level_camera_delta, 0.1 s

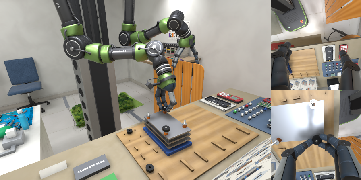R 108 325 594, 0 100 0, -44 0 90, 13, tips 0 -15 144, 12 18 146, -12 12 145. L 273 208 889, 0 100 0, 97 0 26, 126, tips 0 75 145, 12 -74 147, -12 -74 147. Base. Camera 429, -2 37 93, 100 7 0

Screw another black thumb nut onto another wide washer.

R500499500500527500487t500523488i500478492m500487495 L500500500 B500500500
